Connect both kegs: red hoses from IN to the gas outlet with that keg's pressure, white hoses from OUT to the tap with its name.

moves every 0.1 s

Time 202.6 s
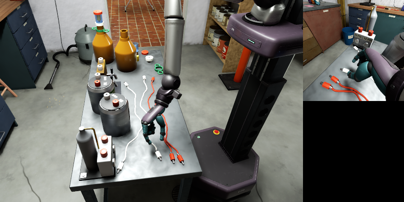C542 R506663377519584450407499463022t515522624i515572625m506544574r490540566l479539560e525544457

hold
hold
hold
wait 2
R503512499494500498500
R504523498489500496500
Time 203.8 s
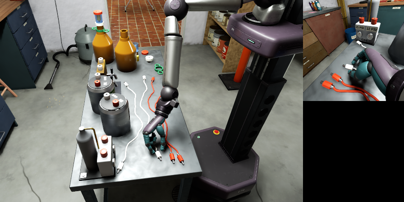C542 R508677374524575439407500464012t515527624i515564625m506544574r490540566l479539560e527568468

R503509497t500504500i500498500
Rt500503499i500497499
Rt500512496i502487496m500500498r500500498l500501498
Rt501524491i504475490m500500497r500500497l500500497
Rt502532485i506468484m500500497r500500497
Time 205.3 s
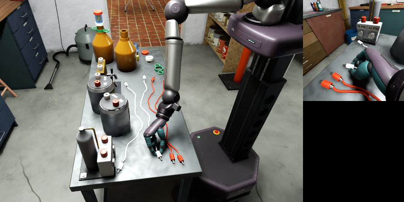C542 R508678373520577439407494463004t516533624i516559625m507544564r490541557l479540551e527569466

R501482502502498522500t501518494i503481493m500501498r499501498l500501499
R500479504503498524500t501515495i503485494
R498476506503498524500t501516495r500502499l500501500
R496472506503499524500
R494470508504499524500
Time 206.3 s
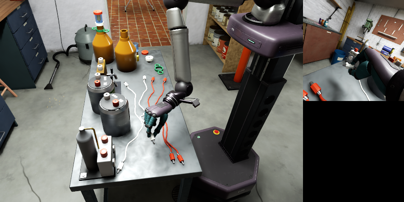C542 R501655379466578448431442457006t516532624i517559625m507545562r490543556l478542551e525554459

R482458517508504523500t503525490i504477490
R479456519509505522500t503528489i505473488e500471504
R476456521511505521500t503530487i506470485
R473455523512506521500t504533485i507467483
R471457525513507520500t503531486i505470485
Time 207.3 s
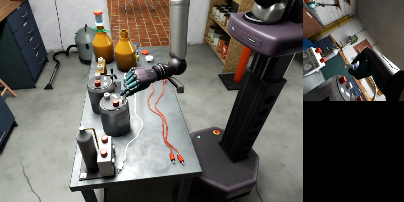C542 R476621399421560486459432439006t516532624i516559625m507545562r490543555l478542550e528526459

R468486525523507503500
R470491522524506500500
R474497519523505497500t501520493i503482493m500500501
R478501516523504495500t502524491i504478491e510482486
R481504513523503493500t503527489i505475489e510485484
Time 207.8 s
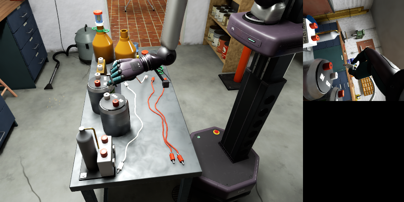C542 R463618409421560513453455424005t516532624i516559625m507545562r490543556l478542551e532515454

R485506511523502492500t503530487i506472487
R488507508523500490500t503532485i506469484
R491508506522499489500t503533484i507468483
R493507504519499489500
R496505502515499491500
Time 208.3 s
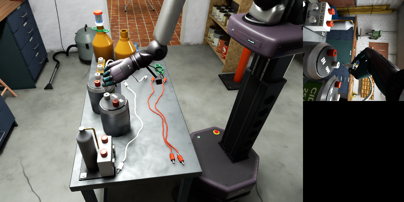C542 R457621413429562534449489415004t517533624i516559625m507545563r490543556l478542551e536510445

R498503501511499493500
Rt502530487i506470485
Rt501526489i505473487
Rt500519493i503480492m500500499l500500499
Rt500515495i503484494
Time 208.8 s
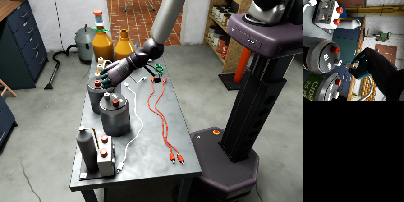C542 R457622413433563539450500414005t517533624i516559625m507545563r490543556l478542551e538509440

hold
hold
hold
hold
hold
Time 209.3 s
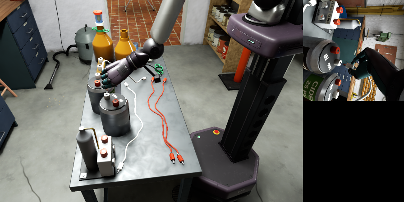C542 R457622413433563539450500414005t517532624i517559625m507545562r490543555l478542550e538509440

hold
hold
R501502499502500503500
R500505498504500505500
R500508498505500505500
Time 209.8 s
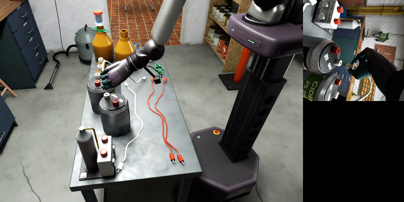C542 R457623413431561540450500414005t517532624i517559625m507545562r490543555l478542550e538510439

R500510500
R501512501
R501512501
R501508501
Rt501518494i502483494m500500501l500500501
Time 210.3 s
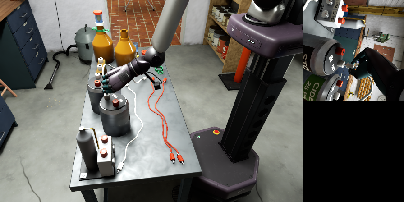C542 R456627412430557542450501414005t516532624i517559625m507545562r490543555l478542550e536514436

Rt502521493i502479492
Rt503525491i503476490
Rt504528489i505473488
Rt505530486i506470485l501500500
Rt505533484i506467482
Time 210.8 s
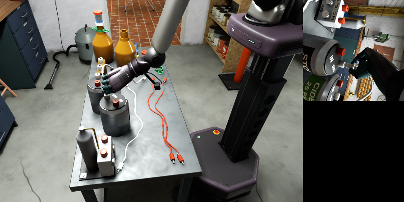C542 R456627412430557542450501414004t515533624i516560626m507545563r490543556l478542551e536515436

hold
hold
Ri507467483
R502503502
R502503502500500500500
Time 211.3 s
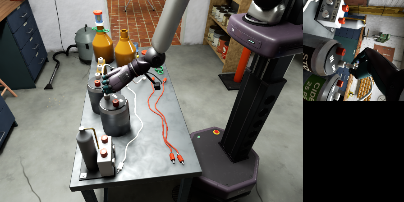C542 R457627412430557542450501414004t515534624i516560625m507545563r490543556l478542551e536515436

R503506503499500501500
R503508504498500501500
R503511505497500502500
R503510505495500502500
R504512506495500502500e490514515
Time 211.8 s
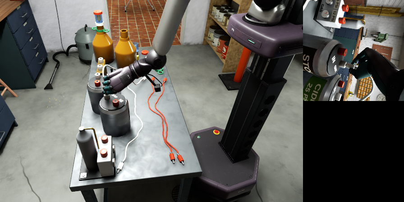C542 R457629413428556540450497414004t515534624i516560626m507545563r490543556l478542551e535517437

R504513506494500502500e491513514
R504514507
R505514508497500500500t506531485i507466482
R505514508498500499500
R504513508498500499500
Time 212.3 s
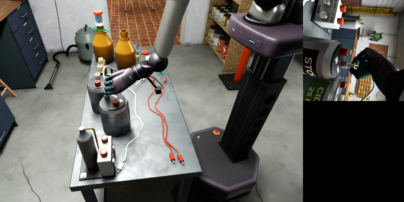C542 R457631413425556536451489414003t513536623i515562626m507545563r490543556l478542551e533520441

R505511509
hold
R500508507503501497500
R498504503507501495500
R496501501509501494500
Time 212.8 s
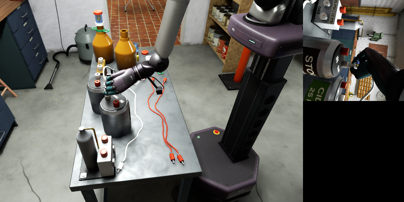C542 R458631413425556536451490414002t513538622i515563626m507545563r490543556l478542551e533520440

R496498500509501493500
R496497501507501495500
R497497502t502522491i505472488
R498498503502500498500t500508497i502490497
R499500504501500499500t498500499i499502500
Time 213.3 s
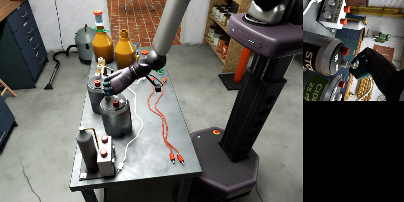C542 R457630412429557541450501413004t516535623i516562626m507545563r490543556l478542551e535517436

Rt498498499i498504500
R500501504t498496500i499505500
R503497501t499488501i500510500m500498503r500498504l500498504
R508493497i500507500m500499503l500499503
R514487493t501492501m499499509r500498507l501498506
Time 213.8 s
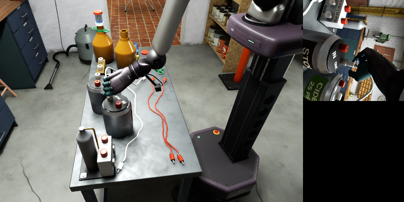C542 R458629413429557542450501413018t514525623i515572626m507544565r490542559l478540553e536516436

R518485491m499499507r500499504l501499503
R514487493m500500506r500500504l500500503
Rr500500502l500500502
Rm500500502r500500502
R501499501m500500502r500500502
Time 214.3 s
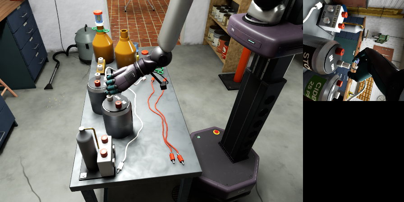C542 R462625410429557542450501413022t515522624i515573626m506543573r490541565l478539558e538511434

Rl501500501
Rr500499501
Rl500500501
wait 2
R509495499498504502500
R518490499496508505500
R529489506494513507500e506494491
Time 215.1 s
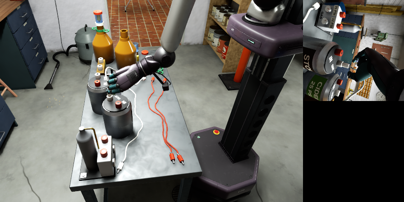C542 R466623409430556544446497416022t515522624i515573626m507543574r490540566l478539559e540510433

R536491517493517508500e504496494
R538498533491519507500
R536504545490520506500
R532510555490520504500
R527513560491520502500
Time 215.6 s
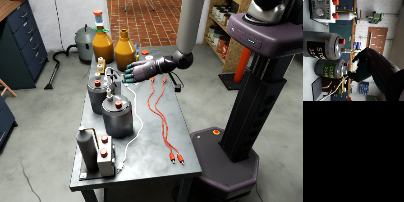C542 R480624425439557554426482435022t515522624i515573626m507543574r490540566l478539559e539510433

R522516562491520501500
R518518563491519500500
R514520564491519499500e486514531
R512521564491519498500e486514535
R509523564491520497500
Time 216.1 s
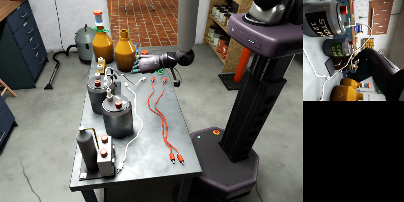C542 R487633452455566561411476461022t515522624i515573626m507543574r490540566l478539559e534515444

R506523563491520497500
R503524562491521496500
R502524560491521495500
R500524556491522494500e495511537
R499524552491522494500
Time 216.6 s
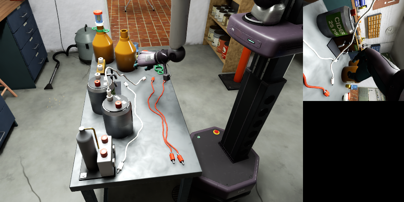C542 R489643477479576562402479493022t515522624i515573626m507543574r490540566l478539559e530520459

R497524547491521494500
R497524543492521493500
R496522538493521493500
R497522533493521493500
R498521528493521493500
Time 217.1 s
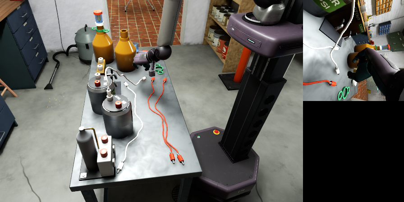C542 R488654494506583555404490525022t515522624i515573626m507543574r490540566l478539559e529525470

R499520524494520493500
R500517517495517493500
R500513511496514495500
R501508506
R501503502499504498500
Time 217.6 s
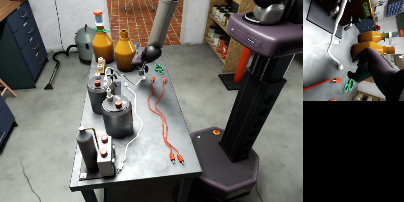C542 R488660500523585547411499545022t515522624i515573626m507543574r490540566l478539559e528530474

hold
hold
hold
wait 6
R501513500505500498500
R500527501509500496500
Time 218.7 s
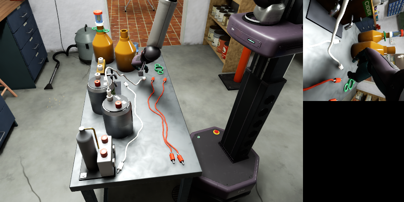C542 R489662500525584548411500546022t515522624i515573626m507543574r490540566l478539559e528532474

R501537503511500495500
R501537505509500496500t500505501i500493500
R503532506t500510501
R504527506502500499500t500509500i500493499
R503517505i500494500
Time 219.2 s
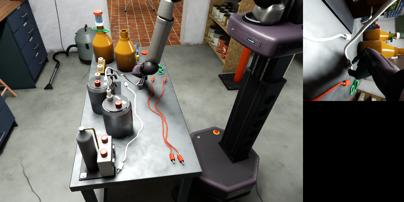C542 R489676502529577556411500546009t515530625i515565625m507543574r490540566l478539559e525549469

R502509502t500503499i501494499m500500499
Rt501510497i502488497m500500498r500501498l501500498
Rt500506499i501493498m499500500r500501500l501500500
Rt502518494i503482494m500500498r500501498l500500498
Rt503529487i505471486m500500497r500500497l500500497
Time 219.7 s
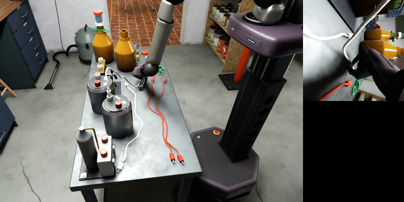C542 R489678502529577556411500546004t515533624i516560625m506543572r490541564l479540558e525551469

Rt504532485i506469484
Rt504532485i506468484m500500497r500500497l501501498
Rm500500497r500500497l501501498
Rm500500497l500501498
Rm500500497r500500497l500500498
hold
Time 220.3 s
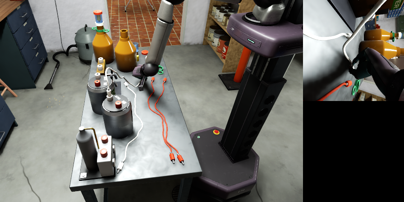C542 R489678502529577556411500546003t515534624i516560625m507543567r490541559l479540553e525551469

Rm500500497r500501497l500501498
hold
R501496501500500503500e500498502
R502491500500500507500m500501498r499501499e499494501
R502484500500500513500
R502479499500500518500
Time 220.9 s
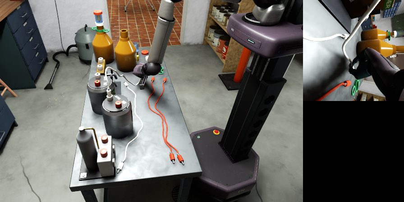C542 R489675502522580556412492546003t515534624i516560625m507544563r490542556l478542551e525549470

R501475499500500521500
R501473498499500523500
R499472497498499524500
R498472496498498524500
R496472495498498524500
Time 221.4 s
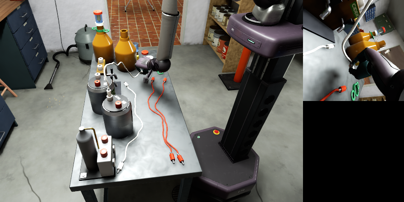C542 R488664501494583555418464545003t515534624i516560625m507545563r490542556l478542551e525542467

R495472494498498524500
R492472493497497524500
R490471493497496523500
R488471492496495523500
R486471490496494523500
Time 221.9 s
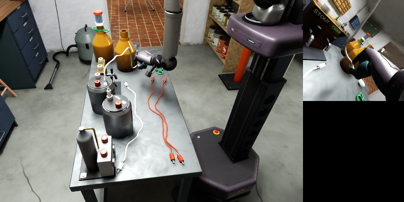C542 R482651498463579550432441544003t515534624i516560625m507545563r490542556l478542551e526540466

R483471488495494523500
R480470486494493522500e501498504
R476469484492492521500e501495504
R472468482491490520500
R466466480489489518500
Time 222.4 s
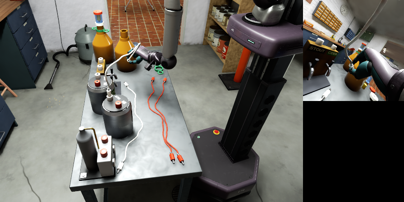C542 R471638491435567536448427544003t515534624i516560625m507545563r490542556l478542551e526538467

R462466478487488515500
R458466477484488511500
R457468476482488507500
R459472477481489501500
R463477479480490497500
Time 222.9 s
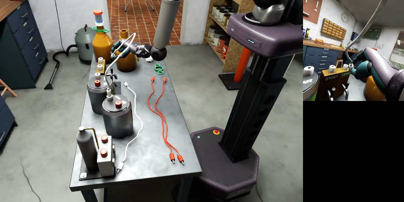C542 R453626480424564508449433553003t515534624i516560625m507545563r490542556l478542551e528529469

R467481483479492493500
R472485486479493490500
R477489489480495488500
R481492491481497486500
R485495493482498485500
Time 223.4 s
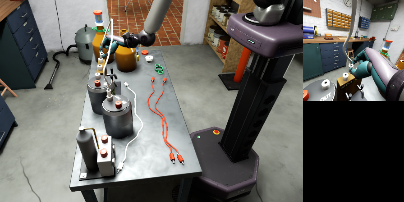C542 R442621473435574482436459565003t515534624i516560625m507545563r490542556l478542551e532518475

R488497495482499484500
R491499496482500484500
R493502498483501484500
R494502498485501485500
R497503500488501487500
